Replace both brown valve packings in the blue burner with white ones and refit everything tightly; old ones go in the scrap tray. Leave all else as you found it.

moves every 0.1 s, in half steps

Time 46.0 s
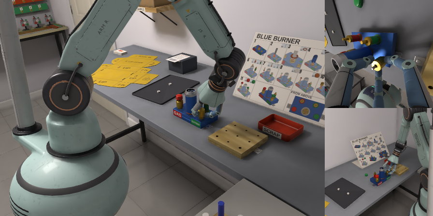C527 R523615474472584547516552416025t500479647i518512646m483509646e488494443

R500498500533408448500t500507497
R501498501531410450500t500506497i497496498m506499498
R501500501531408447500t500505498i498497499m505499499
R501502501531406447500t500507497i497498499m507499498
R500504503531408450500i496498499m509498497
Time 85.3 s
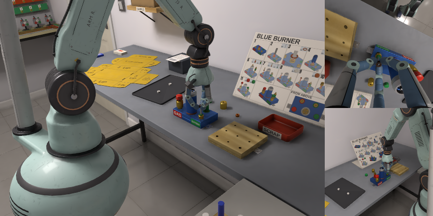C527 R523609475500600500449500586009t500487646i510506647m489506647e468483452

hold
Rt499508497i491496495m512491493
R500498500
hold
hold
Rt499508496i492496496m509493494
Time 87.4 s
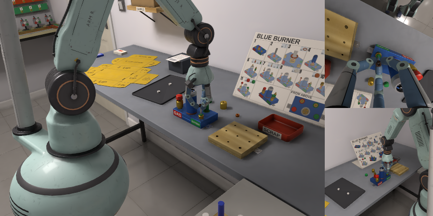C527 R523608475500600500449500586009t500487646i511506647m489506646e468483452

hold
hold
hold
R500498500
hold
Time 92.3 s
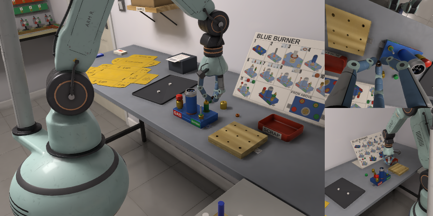C527 R536600470500600500457500590009t500487646i511507647m489506647e470483450

R600512465500518500500
R598516467500520500500
R597516465500520500500t499508496i492495495m510493494
R598516464500518497500t499509496i490494495m511493494
R601516464500520497500t499509495i490494494m511493493
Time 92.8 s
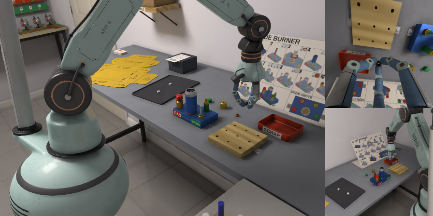C527 R563604461499600500474500596009t500487646i510506647m489506647e489495448

R598516464499520499500t499509495
R597518465499518499500t499509495m511492493
R591526468500516497500t499509496
R577536472500516497500
R548542482
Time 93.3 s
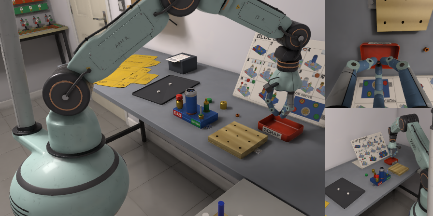C527 R586611453499600500489500599009t500487646i510506646m489506646e506514444

R520538494
R503522500
R499506501500502500500
hold
hold
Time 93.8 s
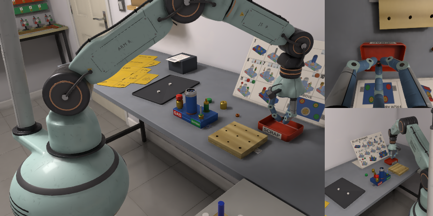C527 R588615452500600500490500600009t500487646i510506646m489506646e509518444

R501514499501502499500
R503530497500504500500
R503536497
R501536499
R500528500
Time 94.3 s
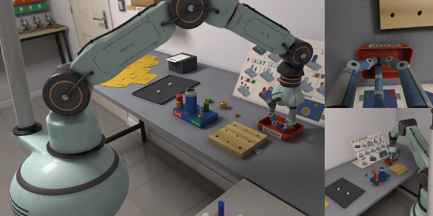C527 R588622452499600500492500600009t500487646i510506646m489506646e511522444

R500522500
hold
hold
hold
Rt500505498i495497498m505497497
Rt500499500i499500500m501500500
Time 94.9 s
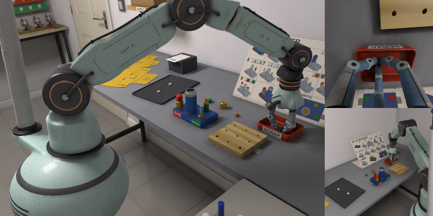C527 R588624452500600500492500600009t500487646i511506647m489506646e512523444

Rt500498500i502501500m498501500
R500502500t500496500i504502500m497502500
Rt500495500i506503500m494503500
Rt500494500i506504500m494503500
Rt500495500i506503500m494503500
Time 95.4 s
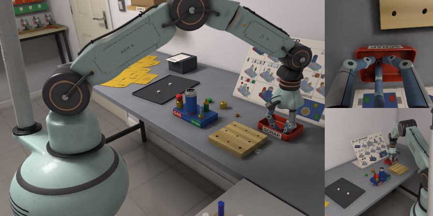C527 R588624452500600500492500600020t500481646i515509646m485509646e512523444

Rt500496500i504503500m496503500
R500490500i501501500
R500470500t500501500i498499499m501500500
R500456500t500506499i493496498m506496498
R500454500t500509497i489494496m511494496
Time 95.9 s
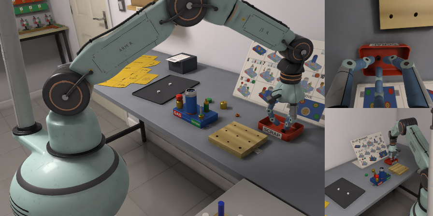C527 R588618452500600500492500600019t500482646i515509645m485509645e510520444

R500464500t500501500i500499500m500499500
Rt500497501i504502502m496502502
Rt500496502
hold
hold
Rt500497501i503502501m497502501
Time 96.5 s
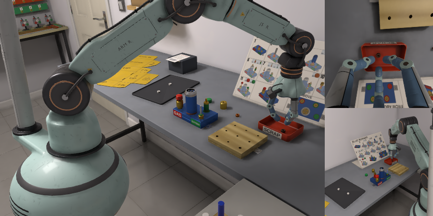C527 R588615452500600500492500600022t500481646i516509646m483509646e509518444

Rt500485504i516509505m484509505
Rt500464506i530517505m465520505
Rt500452502i545526501m460523502
Rt500458497i539523496m463522496
Rt500473495i527516494m475515494
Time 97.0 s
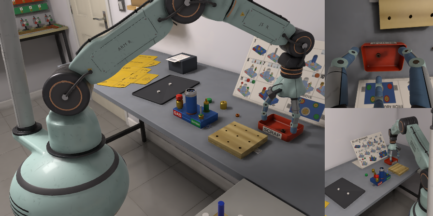C527 R588615452500600500492500600104t500439652i552530652m448530652e509518444

Rt500486496
hold
Rt500496499
Rt500497499
R497492503t500512500i490494500m510494500
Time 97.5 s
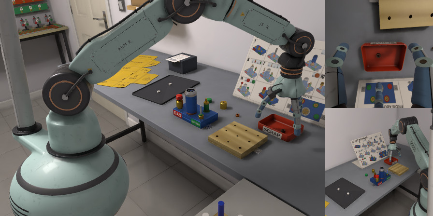C527 R588615452500600500492500600142t500418647i571541647m429541646e509518444

R490478510t500513500m511494500
R476472525t500511500i491495500m510494500
R458476540t500507499i491495499m509495499
R446484553500498500500t500506500i491495500m510494500
R440492559t500505500i491494500m510494500
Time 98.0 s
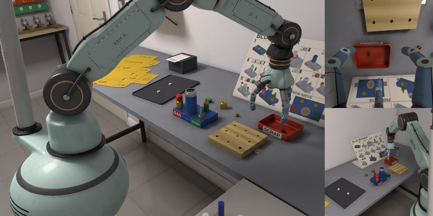C527 R581609458500600500492500600115t500433647i557533647m444532647e503510448

R439496561500498500500t500506500i490494500m511494500
R438498559500498500500t500507500i490494500m510494500
R436500561500496500500t500508500i490495500m510494500
R438498562t500508499i490494497m510494495
R438498562t500509500i490494494m510494492
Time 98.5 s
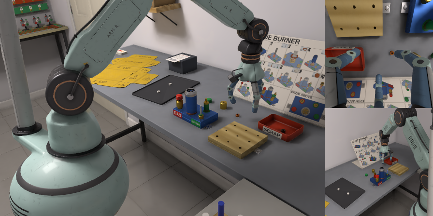C527 R563609477501600500489500599082t500445647i541524646m461522646e492501455

R436498561501498501500t500509500i490494490m512493487
R439500558t500510499i489494489m511494490
R440498559499498501500t500512493i490494492m510494494
R439498561499496501500t500512489i491495495m509495498
R438500562t500512488i492495498m505497499
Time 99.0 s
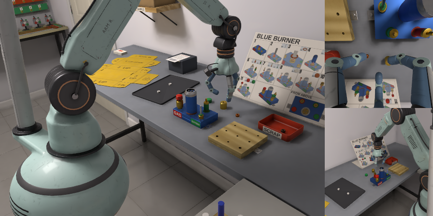C527 R546608493500600499487501599045t500462640i525514633m477513633e483495462

R438500559501498501500t500511492i495497499m505497500
R439498561t500508496i495498500m504498500
R438498562500498500500t500506499i496498500
R436500561t500505500
R439500561501498501500t500505500
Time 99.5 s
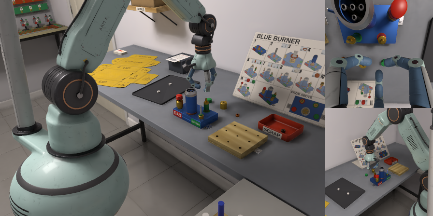C527 R528608510501600499486501599027t500475633i517510633m483510633e474493468

R439500561501496501500t500503499m501499499
R439498561t500504499i497498498m504498498
R438498559500498500500t500501499i498499499m502499499
R438500559500498500500t500503499i496497498m504498498
R439500561t500501501i502501501m498501501
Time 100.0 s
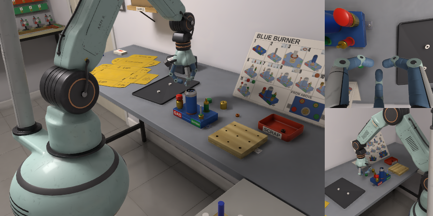C527 R511608526501600500483501599020t500480631i514508631m486508631e467492474

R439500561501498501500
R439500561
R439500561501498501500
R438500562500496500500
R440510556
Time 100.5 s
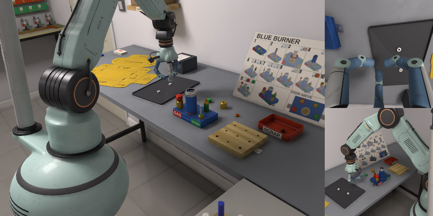C527 R494608542500600500481500598022t500480633i517510632m484510632e461494481

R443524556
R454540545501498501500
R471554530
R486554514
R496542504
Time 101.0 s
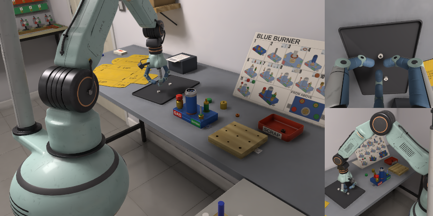C527 R484618552500600500480500598023t500480633i517510632m484510632e459501491

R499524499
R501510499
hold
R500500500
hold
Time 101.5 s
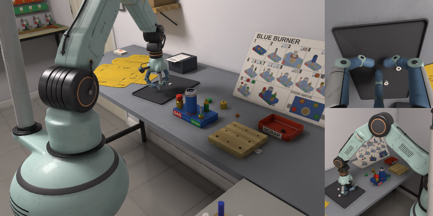C527 R484622553500600500480500598023t500480633i517510632m484510632e460503492

R497500509500494500500
R493500521500482500500
R491500533500472500500
R491500538500468500500
R491500538500468500500
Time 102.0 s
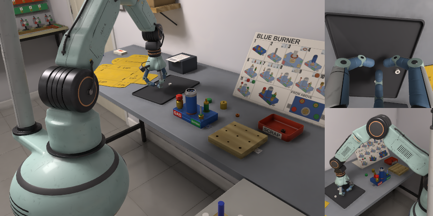C527 R482622558500600500465500594023t500480633i517510632m484510632e459506495

R491500538500466500500
R491500536500470500500
R492502534500472500500
R495502523501480501500
R496500510
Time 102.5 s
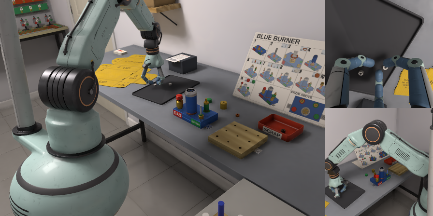C527 R480622568500600500440500580023t500480633i517510632m484510632e458511500

hold
hold
hold
R497506514
R495514528
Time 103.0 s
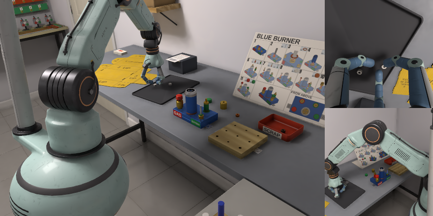C527 R479622569500600500439500579023t500480633i517510632m484510632e458512500

R492522531
R495524526
R497520514
R499516504
hold
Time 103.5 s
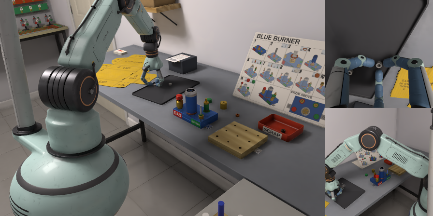C527 R478628574500600500439500579023t500480633i517510632m484510632e458518505

R500502500
hold
hold
Rt500505500i496498500m504498500
hold
R499500499t500505500i496498500m504498500
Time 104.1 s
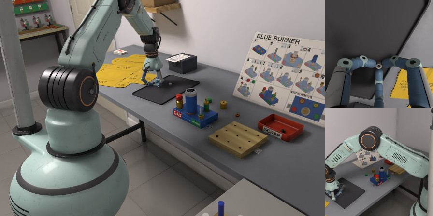C527 R478628574500600500439500579015t500485633i514508632m487508632e458518505

Rt500504500i496498500m504497500
Rt500504500i496498500m504497500
Rt500502500i496498500m502499500
Rt500501498i498499498m502499498
Rt500503497i496497496m505497496
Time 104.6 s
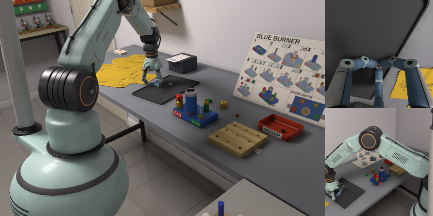C527 R478628574500600500439500579010t500487633i511507633m489507633e458518505

R500500500i495497496
R500490500i496497497
R501476499
R507456487
R514444471500504500500
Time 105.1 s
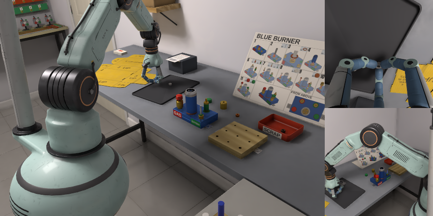C527 R479623573500600500439500579009t500487632i511506632m490506632e457515503

R524446446500508500500
R534458421499510499500
R539468410499512499500
R541474409499512501500
R542474407499512501500
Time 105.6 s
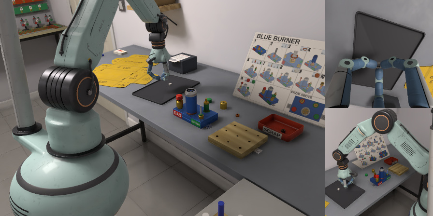C527 R489611550500600501448499585009t500487632i511506632m490506632e460499488

R542474407499512499500
R542474407499512499500
R541476409499512501500
R540476406499512501500
R542476407497512500500
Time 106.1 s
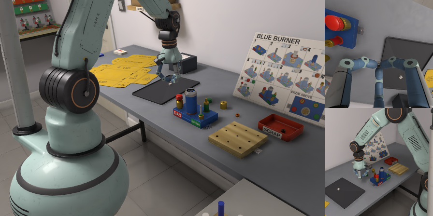C527 R500605525500600501458499591008t500487632i511506632m490506632e461488472

R541474409499512499500
R540474406499512499500
R540476406499512501500
R542476407499512501500
R542474407499512499500
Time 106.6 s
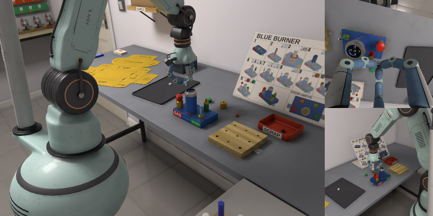C527 R511599502499600501468499595008t500487632i511506632m490506632e460481458

R541476409499512499500
R541482409497512500500
R541494411497512500500
R532522429499510499500
R522548449499508499500
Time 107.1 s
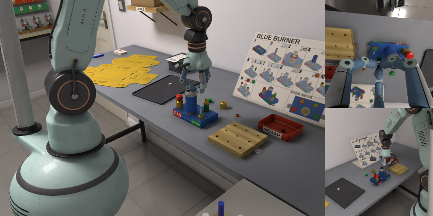C527 R521597479500600501478499598008t500487632i511506632m490506632e461479450

R512552473m503497497
R504544490
R501524499
R500508500500500500500
hold
hold
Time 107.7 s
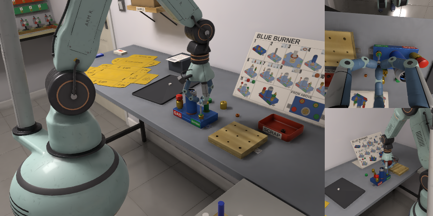C527 R523606475500600500480500598008t500487632i511506632m490506632e467482451

R500506503
R500512503
R500514500
R500512500
R500512500
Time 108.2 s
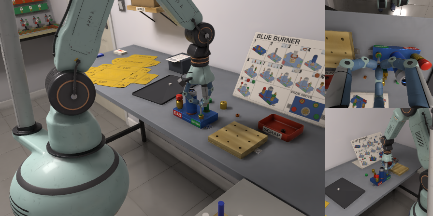C527 R523608475500600500480500598008t500487632i511506632m490506632e468483452

R500510500
R500506500
hold
hold
R500510500t500508495i492494494m508493494
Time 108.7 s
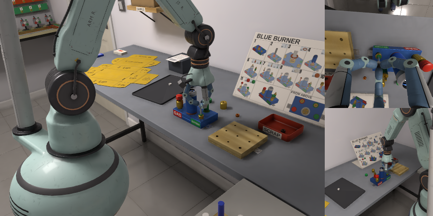C527 R523610475500600500480500598009t500487632i511506631m490506631e469483453

R500516500t500514490i484490486m516489486
R500524500t500518485i479487479m521487479
R500530500
R500530500
R499528499
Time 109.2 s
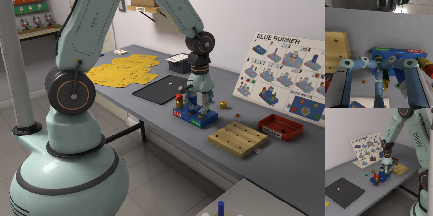C527 R523615475500600500480500598008t500487632i511506631m490506631e472486454

R499526499
R500522500
hold
hold
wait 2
Rt500513491i482490485m517489485
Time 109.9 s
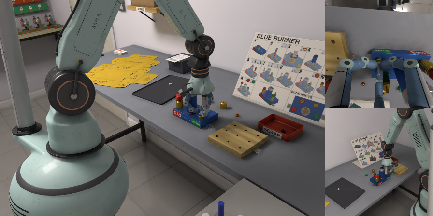C527 R523618475500600500480500598009t500488631i511506631m490507631e474487455

Rt500505497i493496496m507496496
Rt500499500i501500500m499500500
Rt500497500i503501500m497501500
Rt500495501i505502500m495502500
Rt500493501i506503501m493503501
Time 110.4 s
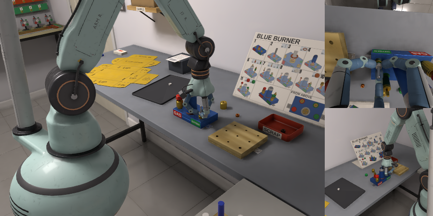C527 R523619475500600500480500598016t500484631i514508631m487508631e475487455

Rt500495501
hold
R500498500
R500484500
R500466500
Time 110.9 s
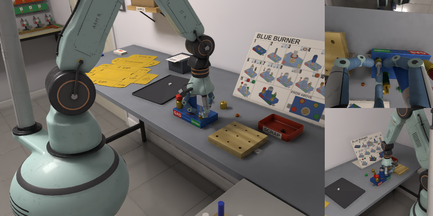C527 R523618475500600500480500598024t500480632i517510632m483510632e474487455

R500448500
R503434500
R513426504
R528428508
R554464516
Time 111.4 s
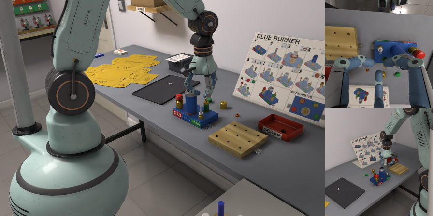C527 R527599476500600500480500598024t500480632i517510632m482510632e465481451

R577506521
R585536524
R581550522
R577554521
R575556520
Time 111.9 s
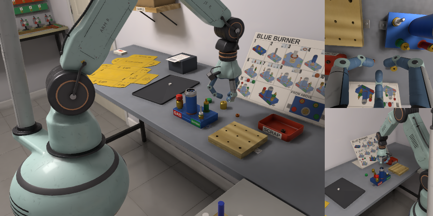C527 R549609483499600500480500598024t500480632i517510632m482510632e483494457

R567560517
R553560514
R530552509
R510538504
R501520501
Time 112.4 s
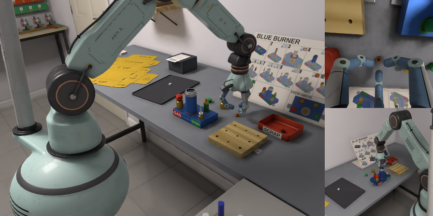C527 R559622485500600500480500598024t500480632i517510632m482510632e495506461

hold
hold
hold
R499518499
R499534499
R499534499
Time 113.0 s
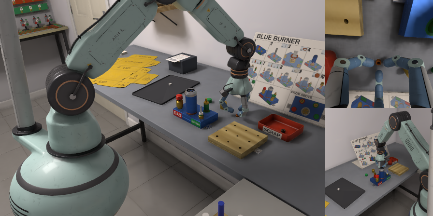C527 R558626485500600500480500598024t500480632i517510632m482510632e496508461

R500522500
R500512500
hold
hold
Rt500505500i496498500m504498500
hold
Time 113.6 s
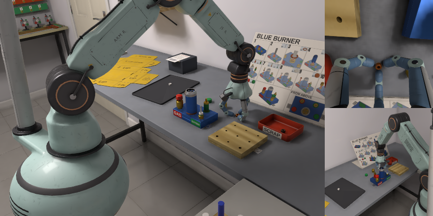C527 R558629485500600500480500598023t500481632i517510632m483510632e497510462

Rt500505500i496498500m504498500
Rt500504500i496497500m504497500
Rt500503500i496497500m504497500
Rt500504500i496497500m504497500
Rt500500499i499500499m501500499
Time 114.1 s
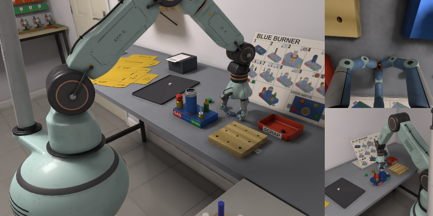C527 R558629485500600500480500598011t500486632i512507633m488507633e497510462

Rt500502498i497498497m503498497
R500500500t500503497i495497496m505497496
R500488500
R499474499
R490452496
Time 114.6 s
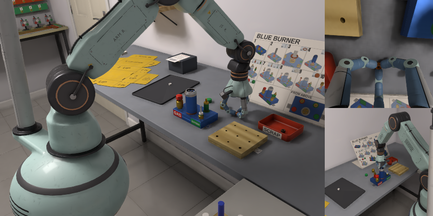C527 R558627485500600500480500598010t500487632i511506632m489506632e496508461

R479436493
R456426488
R433426483
R420432479
R417436476
